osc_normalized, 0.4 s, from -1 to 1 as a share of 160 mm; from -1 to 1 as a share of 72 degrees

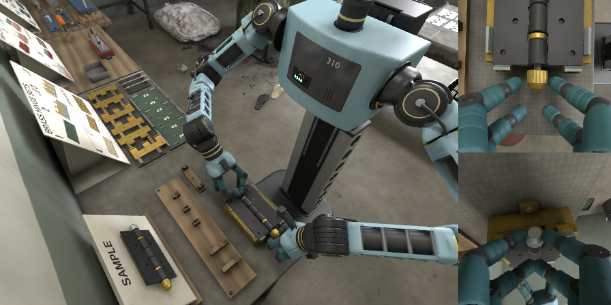R 393 23 881, -13 64 -76, -99 -1 16, 15, tips 18 -15 130, 19 16 130, -19 5 126, -19 -5 126. L 389 212 860, 4 -38 -93, -100 -3 -3, 28, tips 19 23 131, 19 -21 131, -19 -17 130, -19 17 130. Base. Camera 652 315 1565, -38 -49 -79, -79 61 1

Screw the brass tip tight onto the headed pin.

[-0.035, 0.002, 0.002, 0.007, -0.273, -0.001, 0.99, 0.000, 0.000, 0.000, 0.000, 0.000, 0.000, 0.000, 0.000, 0.000, 0.000, 0.000, 0.000, -0.007, -0.008, 0.009, -0.015, 0.499, 0.002, 0.64, 0.004, -0.035, -0.001, 0.000, 0.035, 0.004, 0.000, 0.019, 0.002, 0.000, -0.022, 0.002, 0.000, 0.000, 0.000]
